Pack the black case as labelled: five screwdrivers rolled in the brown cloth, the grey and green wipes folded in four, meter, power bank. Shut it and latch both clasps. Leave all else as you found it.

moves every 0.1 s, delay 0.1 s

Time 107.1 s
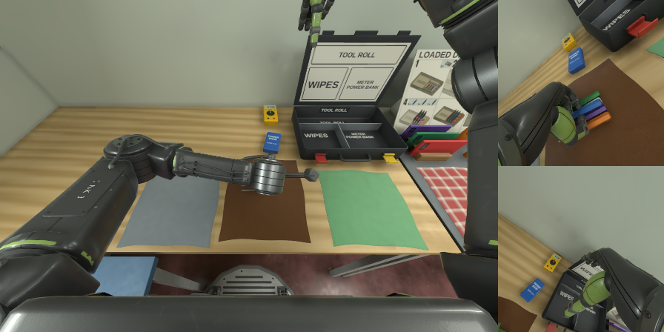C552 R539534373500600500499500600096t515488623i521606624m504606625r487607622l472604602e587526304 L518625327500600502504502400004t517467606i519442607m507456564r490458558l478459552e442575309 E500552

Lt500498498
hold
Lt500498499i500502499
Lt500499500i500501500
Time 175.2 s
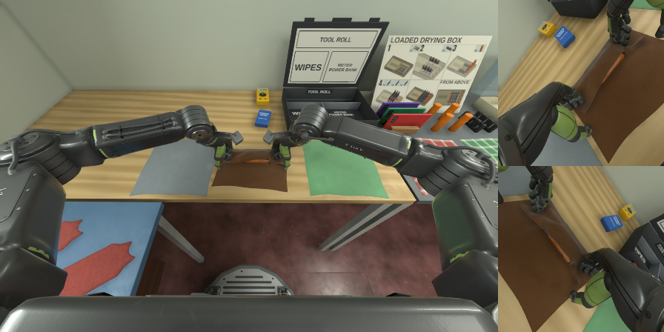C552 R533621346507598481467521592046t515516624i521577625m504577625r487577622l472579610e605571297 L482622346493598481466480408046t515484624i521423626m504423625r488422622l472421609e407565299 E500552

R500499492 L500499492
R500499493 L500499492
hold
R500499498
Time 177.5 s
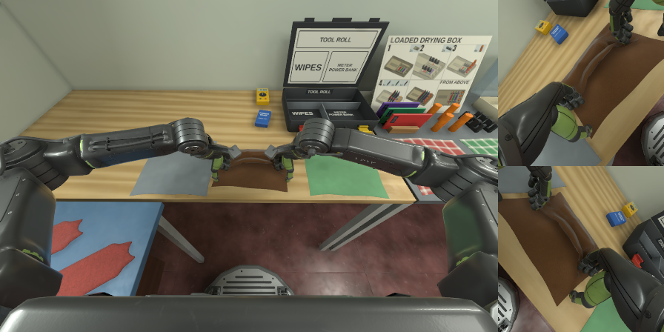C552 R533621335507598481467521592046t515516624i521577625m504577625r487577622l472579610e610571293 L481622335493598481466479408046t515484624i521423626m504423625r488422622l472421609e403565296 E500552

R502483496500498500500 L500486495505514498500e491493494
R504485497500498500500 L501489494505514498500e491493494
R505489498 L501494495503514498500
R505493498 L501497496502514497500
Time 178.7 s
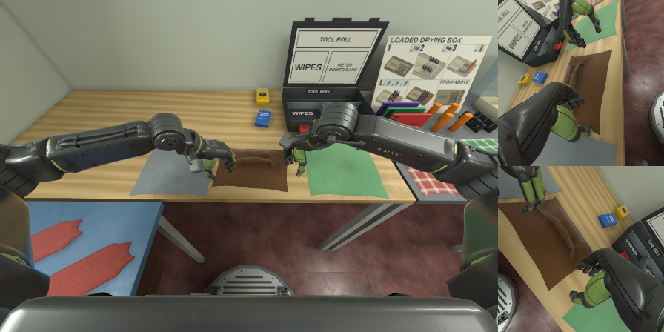C552 R540610333507598481465521591046t515516624i521577625m504577625r487577622l472579610e616566290 L482616331496600496416495446046t515484624i521423626m504423625r488422622l472421609e394563289 E500552

R507494498 L501499496502514498500e499499499
R507494499500501500500 L501500496502514497500e499499499
R507494499 L501500497502515497500
R507494498 L501500497501515498500
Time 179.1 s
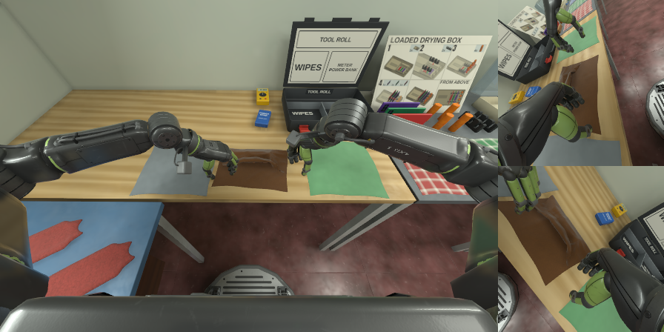C552 R543608333507598481466521592046t515516624i521577625m504577625r487577622l472579610e618564288 L483616329499600499406499465046t515484624i521423626m504423625r488422622l472421609e394563288 E500552

R511492498 L501501497501513499500
R514490497 L501504496501512499500
R516487496 L501506497501510499500
R517486496 L500507498500509499500
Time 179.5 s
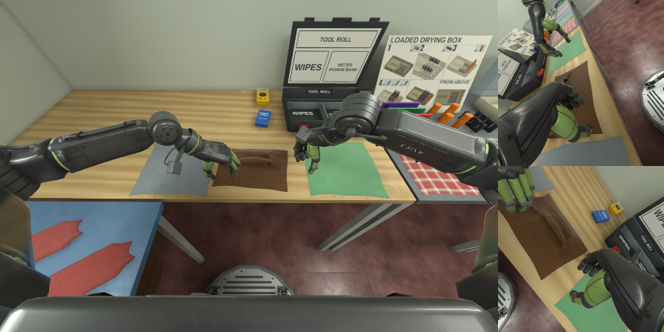C552 R548605332507598481466521592046t515516624i521577625m504577625r487577622l472579610e621563284 L483617328502600500401502485046t515484624i521423626m504423625r488422622l472421609e394565289 E500552

R514489497 L500507499500507500500
R510492498 L500505499500505500500
R505495499 L500503499
hold
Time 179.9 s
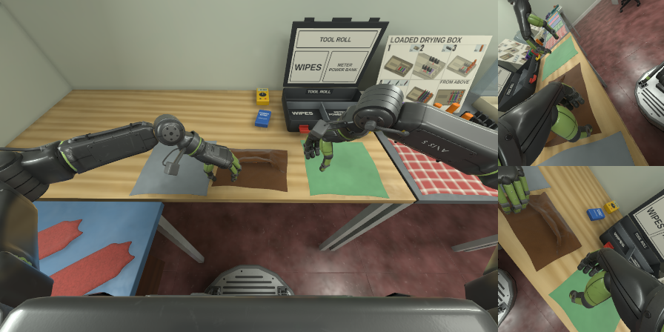C552 R554601331507598481466521592046t515516624i521577625m504577625r487577622l472579610e625560280 L484621328502600500400502496046t515484624i521423626m504423625r488422622l472421609e396567290 E500552

L499499499
hold
hold
hold
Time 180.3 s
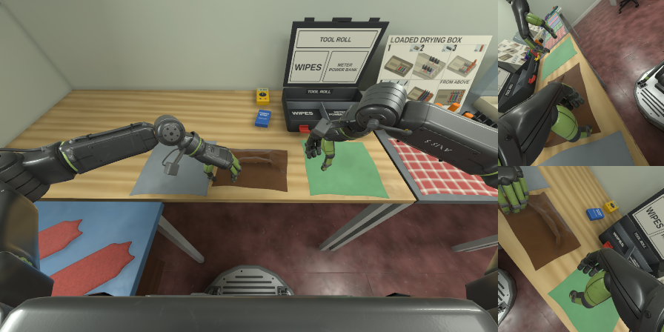C552 R554600331507598480466521592046t515516624i521577625m504577625r487577622l472579610e625560280 L483621328502600500400502497046t515484624i521423626m504423625r488422622l472421609e396567289 E500552

hold
R498500497499501502500
R494501495498502504500
R491502492496502506500
R487502489494503508500e501500499
R483502487491505510500
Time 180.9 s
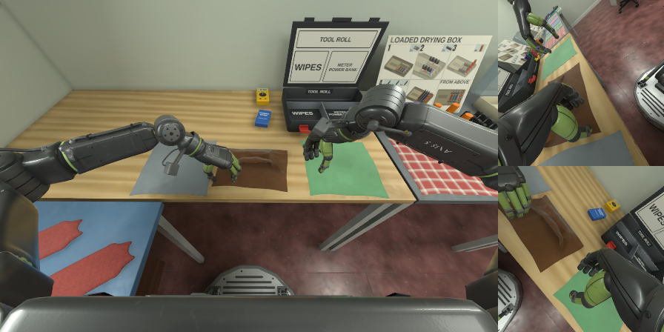C552 R552601329501597477467522592046t515516624i521577625m504577625r487577622l472579610e625561280 L483621328502600500400502497046t515484624i521423626m504423625r488422622l472421609e396567289 E500552

R479502485489506513500
R476502482487507515500e499503500
R474499479484509516500e500500500
R472496478481510518500e501502499
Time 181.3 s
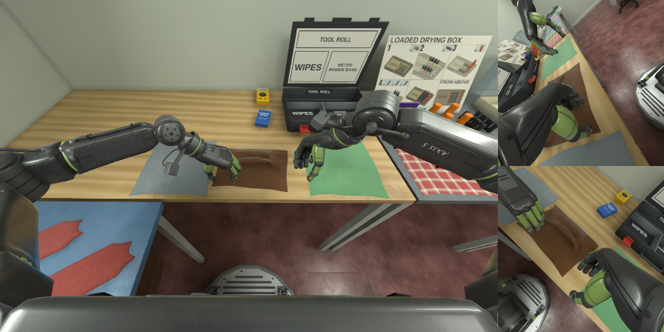C552 R542602322481590462470532590046t515516624i521577625m504577625r487577622l472579610e625562280 L483621328502600500400502497046t515484624i521423626m504423625r488422622l472421609e396567289 E500552

R470494477479512519500e500505499
R469489477476514520500e501505498
R469485478472516521500e499506499
R470481481468518521500e500507498
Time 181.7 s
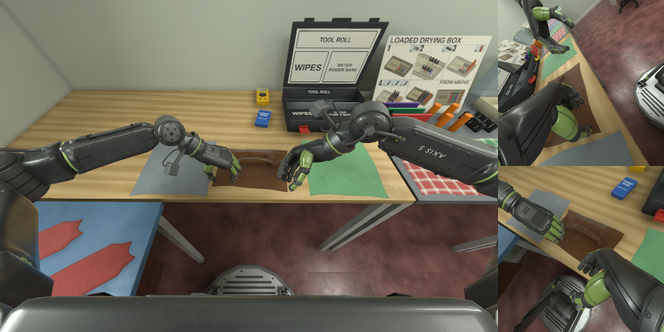C552 R528599311450565442474552581046t515516624i521577625m504577625r487577622l472579610e625563279 L483621328502600500400502497046t515484624i521423626m504423625r488422622l472421609e396567289 E500552

R471477484465519520500e499507499
R474474489461520519500e500508498
R477472496458521519500e500507498
R481472503455522518500e500505498
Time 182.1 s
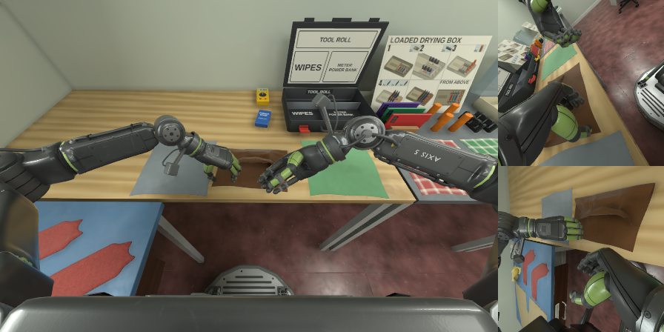C552 R514587304420512441474582552046t515516624i521577625m504577625r487577622l472579610e625566279 L483621328502600500400502497046t515484624i521423626m504423625r488422622l472421609e396567289 E500552

R485474510452522517500e499507498
R490476518449522516500e500508497
R494479527449522516500e500507498
R500483536452522516500e500506498
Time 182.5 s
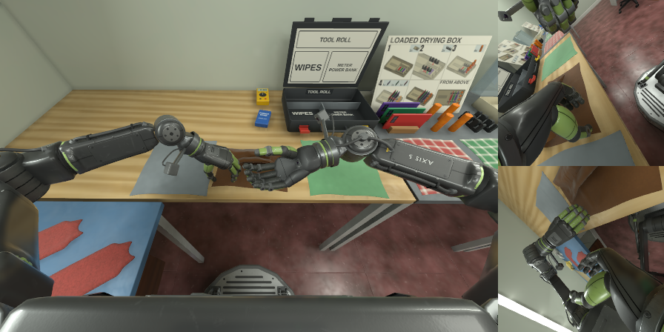C552 R507573310410459483460591496046t515516624i521577625m504577625r487577622l472579610e625569278 L484621328502600500400502497046t515484624i521423626m504423625r488422622l472421609e396567290 E500552

R506487544455523516500e499505499
R512490549459525516500e500503499
R518494551462526515500e500500500
R523500551464526513500
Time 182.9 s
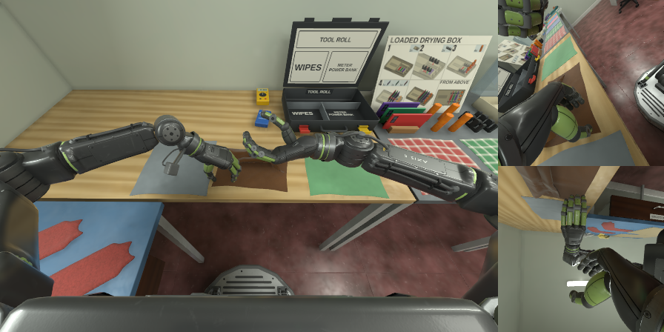C552 R510567332427450547432561460046t515516624i521577625m504577625r487577622l472579610e625571277 L483621328502600500400502497046t515484624i521423626m504423625r488422622l472421609e396567290 E500552

R525507547465525511500
R526513540464524510500
R526518532464522509500e499498502
R525522523465520508500e500499501
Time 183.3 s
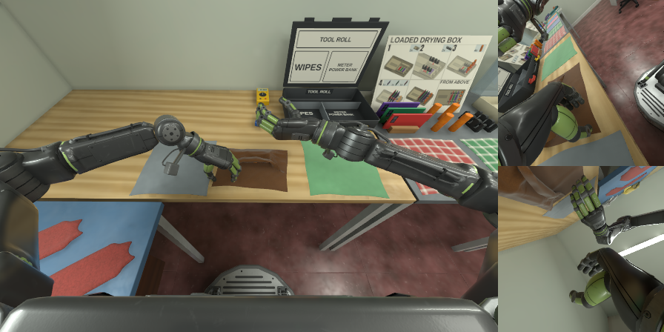C552 R521571355461481590410526466046t515516624i521577625m504577625r487577622l472579610e624570278 L483621328502600500400502497046t515484624i521423626m504423625r488422622l472421609e396567289 E500552

R522527513464518507500e499499502
R520528504464516506500e499498502
R516528495466513505500e499498502
R513528488466511504500e499499502
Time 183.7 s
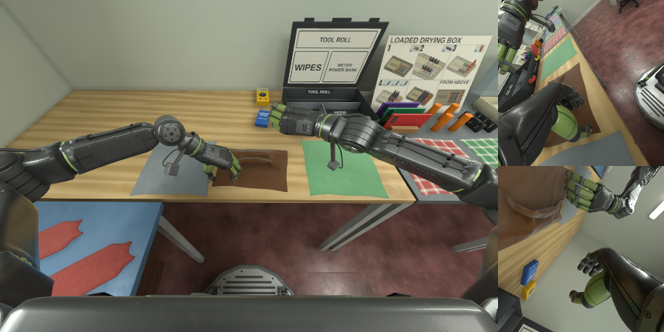C552 R532585363487530594401502485046t515516624i521577625m504577625r487577622l472579610e624570278 L483621328502600500400502497046t515484624i521423626m504423625r488422622l472421609e396567289 E500552

R510525482467510503500
R506521477469508503500
R504518473470506502500
R503513471472504501500e499500502
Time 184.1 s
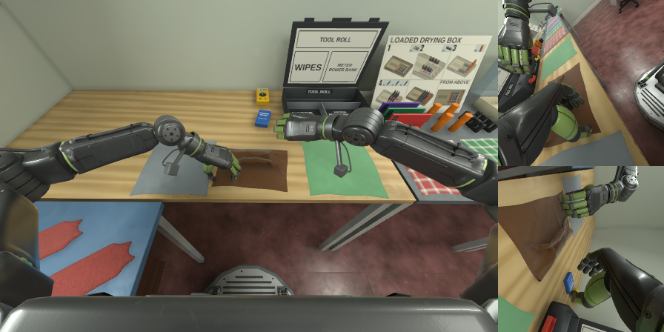C552 R537599355497572569400494501046t515516624i521577625m504577625r487577622l472579610e624568279 L483621328502600500400502497046t515484624i521423626m504423625r488422622l472421609e396567289 E500552

R502509470474503501500
R501506471476501501500
R500502472479500501500
R500500473481500501500
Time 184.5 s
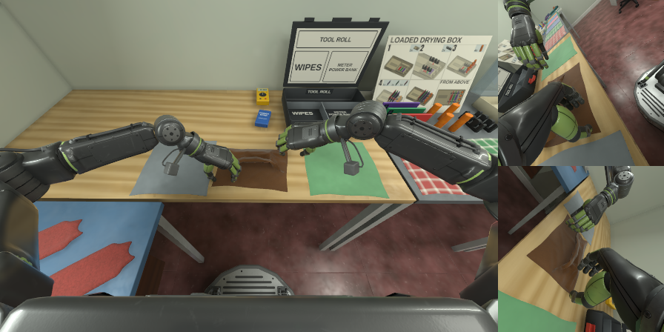C552 R539604341498593535400495508046t515516624i521577625m504577625r487577622l472579610e624567280 L483621328502600500400502497046t515484624i521423626m504423625r488422622l472421609e396567289 E500552

R500499476484500500500
R500498480486499500500
R500497482488499500500
R501496486491499500500
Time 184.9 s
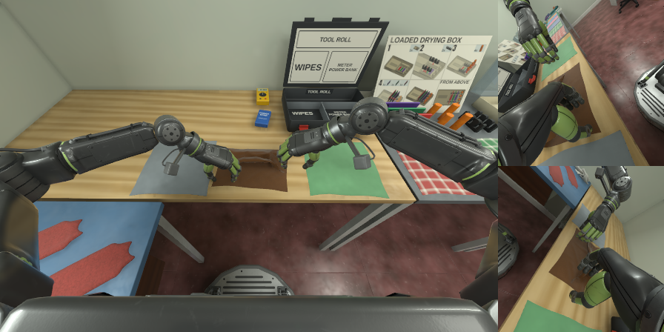C552 R539605329498599511400497508046t515516624i521577625m504577625r487577622l472579610e624567280 L483621328502600500400502497046t515484624i521423626m504423625r488422622l472421609e396567289 E500552

R500497490494499500500
R500498494497499500500
hold
R500499498499500500500
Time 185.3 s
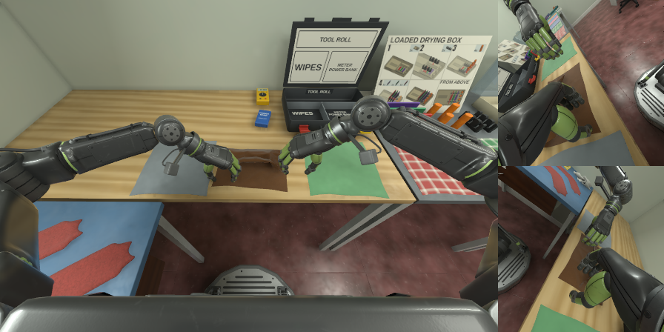C552 R539604325498600501400498507046t515516624i521577625m504577625r487577622l472579610e623566280 L483621328502600500400502497046t515484624i521423626m504423625r488422622l472421609e396567289 E500552

hold
hold
R489507499
R478516500
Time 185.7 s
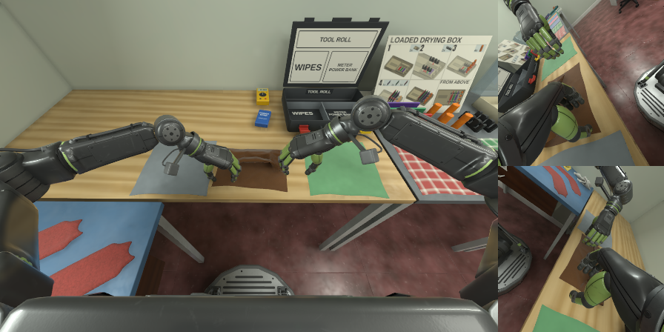C552 R540604324498600500400498507046t515516624i521577625m504577625r487577622l472579610e623566280 L483621328502600500400502497046t515484624i521423626m504423625r488422622l472421609e396567289 E500552

R473519500
R474518500501500500500
R480519499
R487519499
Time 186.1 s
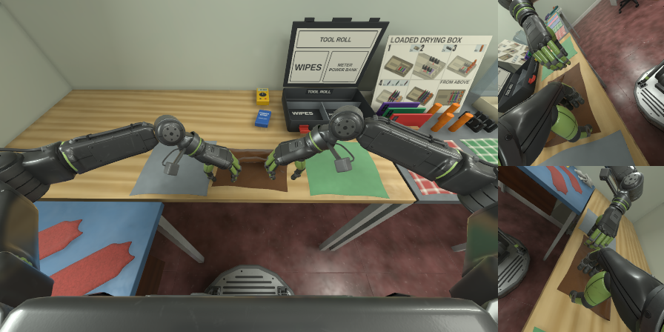C552 R529612324498600500400498507046t515516624i521577625m504577625r487577622l472579610e618571286 L484621328502600500400502497046t515484624i521423626m504423625r488422622l472421609e396567289 E500552

R493516499
R496512499
R498506499
hold
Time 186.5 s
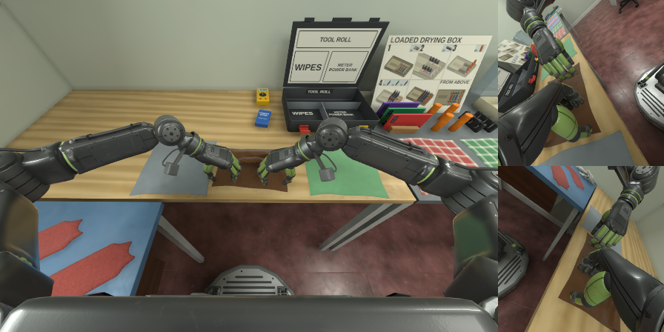C552 R525619325498600500400498507046t515516624i521577625m504577625r487577622l472579610e615575287 L484621328502600500400502497046t515484624i521423626m504423625r488422622l472421609e396567289 E500552

hold
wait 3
R501498500
hold
hold
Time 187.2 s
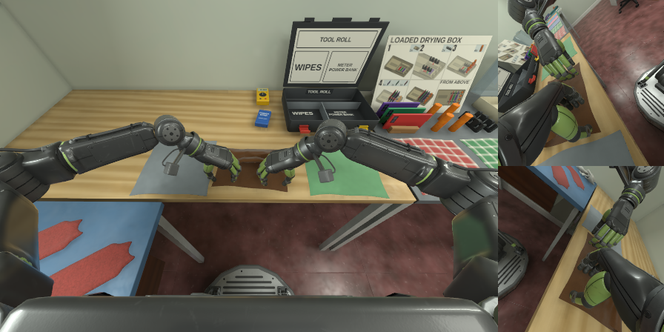C552 R525620325498600500400498507046t515516624i521577625m504577625r487577622l472579610e615575287 L484621328502600500400502497046t515484624i521423626m504423625r488422622l472421609e396567289 E500552

R500499499
hold
R500500499 L500500500
R500504499 L500504500
R501508498 L500508499500500501500
R501508498 L500508499
R501506499 L501505500
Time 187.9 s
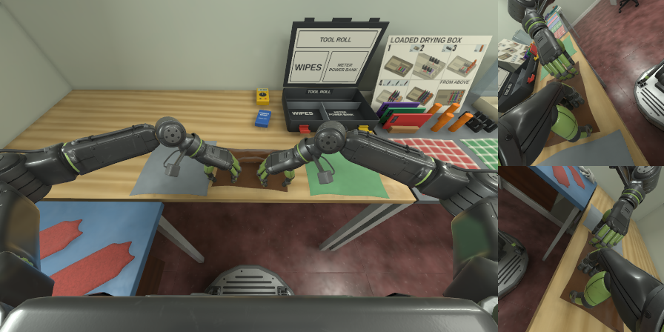C552 R525622324498600500400498507046t515516624i521577625m504577625r487577622l472579610e615576287 L483623328502600500400502497046t515484624i521423626m504423625r488422622l472421609e396568290 E500552

R500503499 L500502500
hold
hold
hold
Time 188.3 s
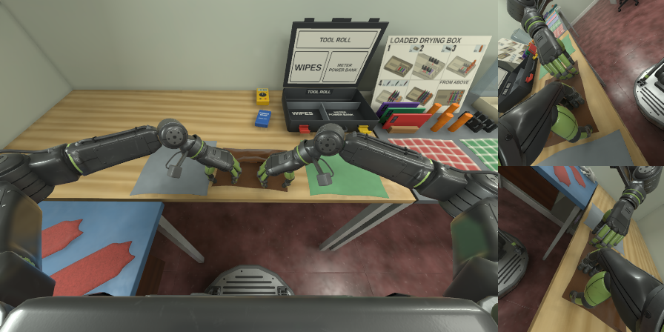C552 R525623325498600500400498507046t515516624i521577625m504577625r487577622l472579610e615577287 L484624329501600500400501497047t515484624i521423626m504423625r488422622l472421609e397568290 E500552

Rt500504500i500497500m500497500r500496500l500498500 Lt500496501i500504500m500504500r500504500l500503500
Rt500505500i500495500m500495500r500494500l500497500 Lt500495500i500506500m500505500r500506500l500504500
Lm500505500l500504500
Rt500505500i500496500m500495500r500494500l500497500 L500503499500500499500t500495500i500506500m500505500r500506499l500504500
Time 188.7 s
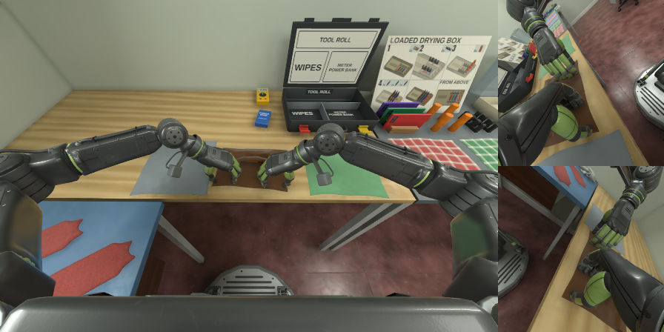C552 R525623325498600500400498507043t515517624i521575625m504575625r487574622l472578610e615577287 L484624329501600500400501497043t515484625i521426626m504426625r488425622l472423609e397568290 E500552

Rt500505500i500496500m500495500r500494500l500497500 Lt500495500i500506500m500505500r500506499l500504500
Ri500496500r500494500l500497500 Li500506500m500505500r500506500l500504500
Rt501500500i500496500m500495500r500494500l500496500 Lt500494500i500506500m500505500r500505500l500505500
R500503499i500496500m500495500r500494500l500496500 Lt500494500i500506500m500505500r500504500l500505500
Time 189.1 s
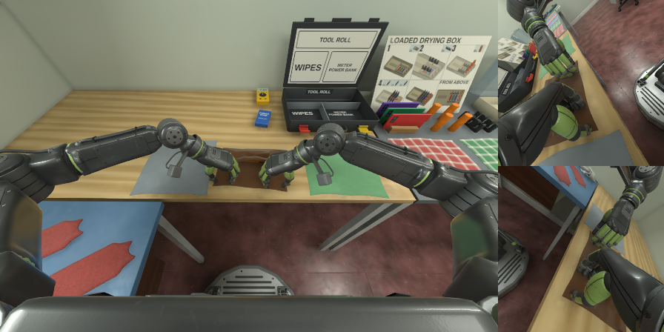C552 R525623325498600500400498507036t515518624i521569625m504569625r487567622l472574610e615577287 L484624329501600500400501497034t515482625i521433626m504432625r488432621l472428609e397568290 E500552

Ri500496500r500494500l500496500 Lt500494500i500506500m500505500r500505500l500505500
Ri500496500m500495500r500494500l501495500 Lt500493500i500506500m500505500r500505500l500506500
Ri500496500m500495500r500494500l501494500 Lt500493500i500506500m500505500r500505500l500506500
Ri500495500r500494499l500494499 L500503499t500492500i500506500m500505500r500505500l501506500
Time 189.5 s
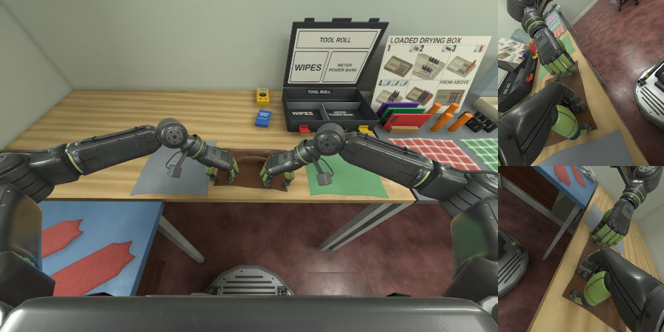C552 R525623325498600501400498507031t515518624i521565625m504564625r487560622l472569610e615577287 L484624329501600500400501497025t515479625i521440626m504438626r488438622l472434609e397568290 E500552

Ri500495500m500495500r500494499l500494499 Lt500491500i500507500m500506500r500505500l501506500
Ri500495500m500495500r500494500l500494500 Lt500491499i500507499m500506499r500505500l500506500
Ri500495500m500495500r500495500 Lt500490499i500508498m500506499r500505500l500506500
Ri500495500m500495500r500495500l500495500 Lt501491499m500505500r500505500l500506500
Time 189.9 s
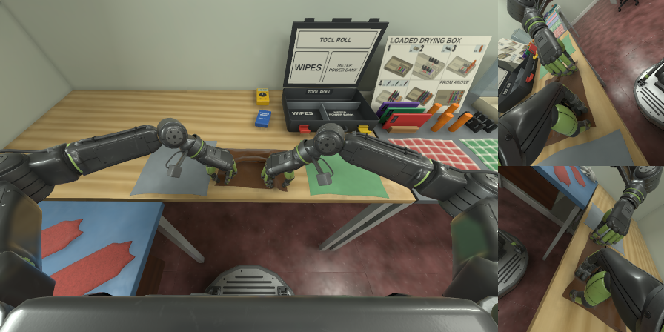C552 R525623325498600501400498507026t515518624i521559625m504557625r487552622l472562609e615577287 L484624329501600500400501497011t514472625i521448626m504445625r488444622l473442610e397568290 E500552

Ri500495500m500495500r500496500l500494500 Lm500504500r500505500l500506500
Rt500501500i500494500m500495500l500494500 Lt501493500m500505500r500505500l500506500
Ri500494500m500495500l500495500 Lt500493500m500505500r500504500
Ri500493499m500495500l500494500 Lt500493500
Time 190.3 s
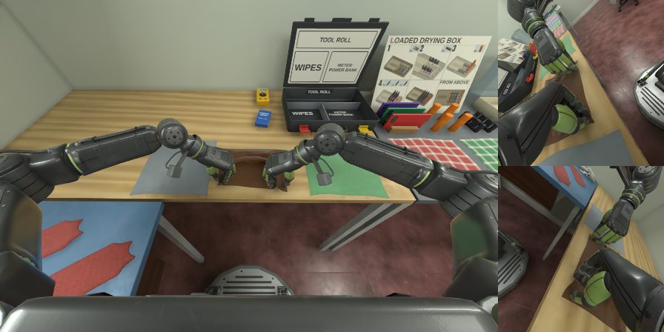C552 R525623325498600501400498507021t515517624i521555626m504552625r487547622l472555609e615577287 L484624329502600500400502497000t515465625i521453624m504450625r487450622l472449610e397568290 E500552

Rt500513499m500498499 Lt500492499
Rt502529493i498486494m500495496 Lt501491499i500498501
Rt504543485i498481490m501491494 Lt501491499
Rt505540482i498480489m501489494 Lt501489497i500503499m501503498
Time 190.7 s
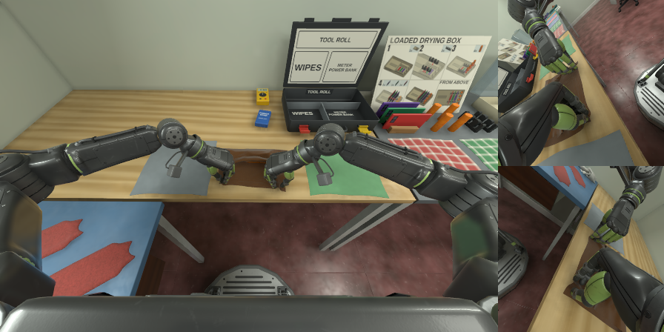C552 R525623325498600500400498507004t515527623i521546624m504547624r487547622l472549610e615577287 L484624329502600500400502497000t514461625i521451625m504452626r487453622l472451610e397569290 E500552

Rm501491496 Lt503474489i498513495m501507496
Ri498479489 Lt506462478i497521490m501511493
Rt504534482 Lt507459475i497523488m501513493
Rt504535482 Lt507461476
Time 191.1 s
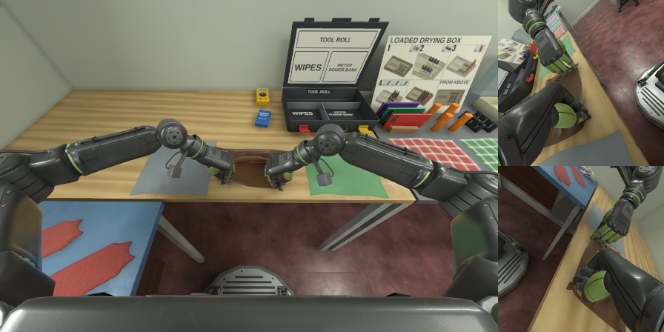C552 R525623325498600500400498507000t516535622i521546624m504543623r487547622l472549609e615577287 L484624329502600500400502497000t513456624i520450626m504453626r488453622l472451610e397569290 E500552

Rt505536482 Lm500512493
Li496523488
hold
Rm501493496
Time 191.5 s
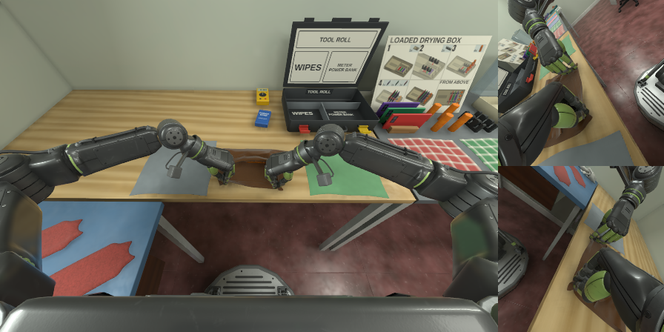C552 R525623325498600500400498507000t516535623i521546624m504542623r487547622l472549609e615577287 L484624329502600500400502497000t514453623i522451625m504454625r488453622l472451610e396569290 E500552

hold
R500498499 L498499500
R499493500 L498494501
R499488502t504536481 L499489502
R499486502 L501486502
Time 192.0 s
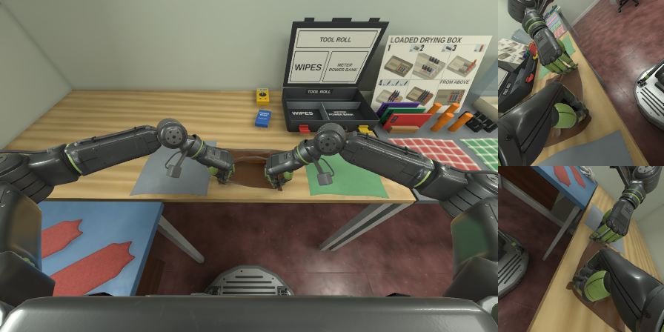C552 R525622325498600500400498507000t516536623i521547624m505543623r487547622l472549609e615576287 L484623329502600500400502497000t513452623i522451625m504453625r488453622l472451610e396568290 E500552

R500486502 L501487501
R500487503 L501488502
R500488505 L500489504t502504502i499500500m500498500r500498500l500499500e501492503
R499488506 L500489504i499499500m500496500r500497500l500496500
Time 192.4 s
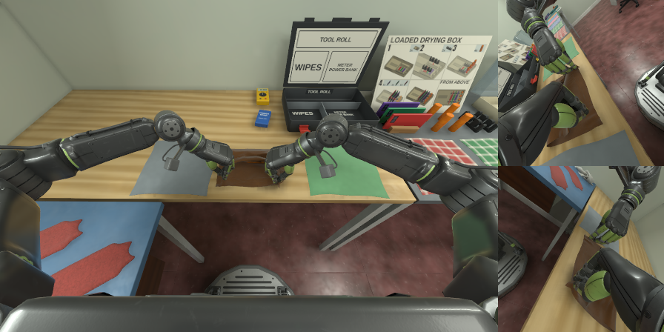C552 R525617326498600500400498507000t516536623i521547624m505543623r487547622l472549609e614574288 L484618330502600500400502497000t513452623i522451625m504453625r488453622l472451610e397566291 E500552

R499488505 L501490504r500497500
R500489504 L501491504t501501500
R501492503 L500493502t502496499i500503499m501500500
R500496501 L500496500t502495497m501501499
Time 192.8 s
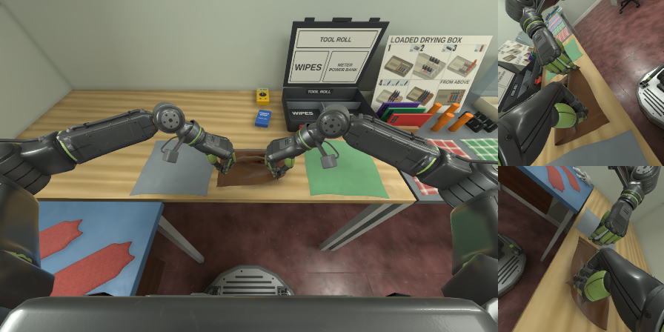C552 R525612329498600500400498507000t516536623i521547624m505543623r487547622l472549609e613572290 L484614332502600500400502497000t513458625i521450625m503450625r488450622l472448610e397564292 E500552

R500498500 Li500501499
Lt501498499i500499500m500501500
Lt501497499i500499500m500501500
hold
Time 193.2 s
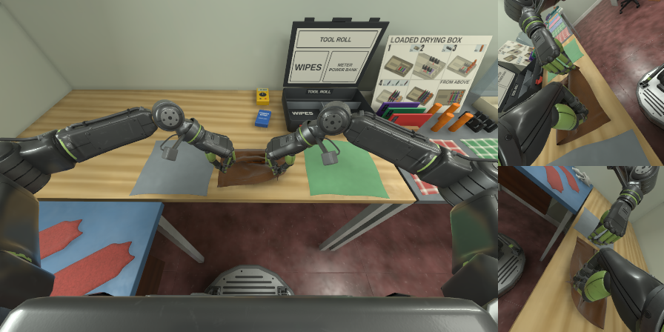C552 R525611329498600500400498507000t516536623i521547624m505543623r487547622l472549609e613572290 L484613332502600500400502497000t513459624i521451625m504450625r488449622l472447610e398563292 E500552

Lt501497499i501498501
L501500498t501499499i501496501m500499500r500498500l500498500
L502502497t501503500i501494501m500496500r500496500l500496500
L503503496t501509500i501490501m500491501r500492500l500494500
L503502496t501506500i500492500m500494500r500495500l500495500
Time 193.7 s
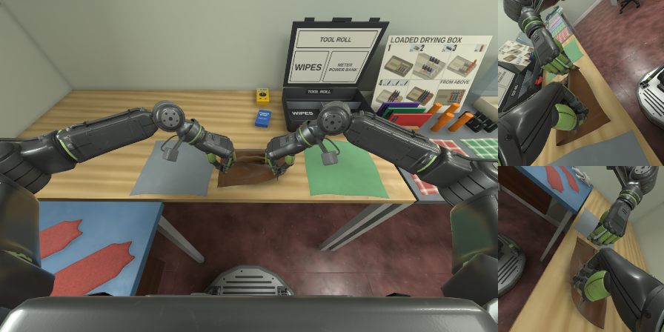C552 R525611329498600500400498507000t516536623i521547625m505543623r487547622l472549609e613572290 L484614332502600500400502496000t513459624i522450626m504449625r488448622l472446610e398564292 E500552

L503502496500500501500t501509500i500491499m500491500r500491500l500494499
L502503496t500503500i500492500m500496500r500496500l500495500
L502502497t500507500i500490500m500493500r500492500l500492500
L502502497m500495500l500493500
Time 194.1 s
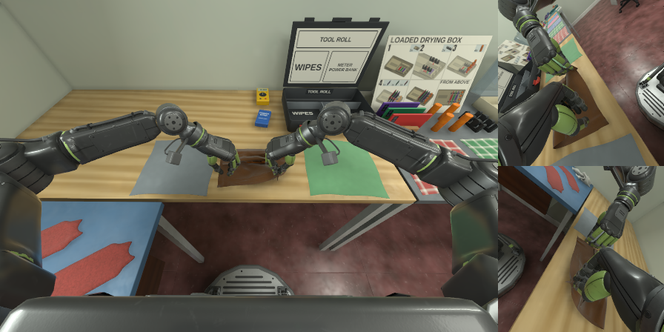C552 R525611329498600500400498507000t516536623i521547625m505543623r487547622l472549609e613572290 L486615331501600500400501497013t514468624i522441626m504439625r487439622l472439609e398564292 E500552

L503502497t501506500i499495499m500494500r500493500l500492500
L502503497i499496499m500495500
L502502497t501505501i499495500m500495500r500495500l500495500
L502502497500500501500t500505500i500495500m500495500r500496500l501495500
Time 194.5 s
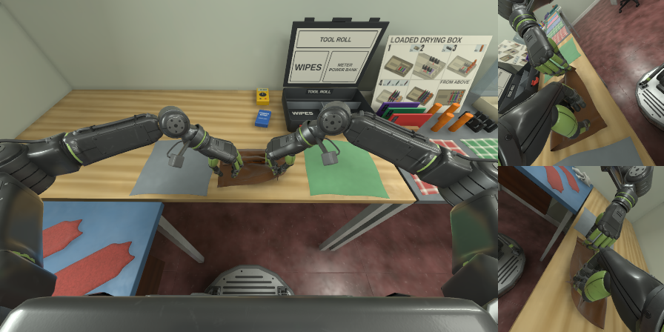C552 R525611329498600500400498507000t516536623i521547625m505543623r487547622l472549609e613572290 L487617330501600500400501497026t515474624i521433625m504433625r487432622l472430609e399565293 E500552

L502504497t500505500i500495500m500495500r500495500l501495500
L502507496t500505500i500496500m500496500r500496500l500496500
L501508496t500505500i500496500m500496500r500495500l500496500
L501507497i500497500m500497500
